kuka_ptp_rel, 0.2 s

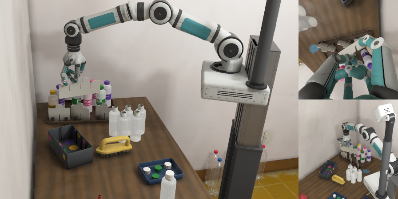R joints -7 61 50 0 70 55, 775 89 239, -1 0 -100, 67 -75 0, 1, tips 0 -4 145, 51 -16 147, 6 9 145, -6 9 145, 20 7 93. Torso joints 889. Base. Camera 226 1565 854, 11 -90 -41, -99 -15 6

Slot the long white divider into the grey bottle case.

PTP_REL {A1 -2.26, A2 -0.64, A3 1.61, A4 -0.10, A5 -0.68, A6 -6.03}
GRIP(0.0)
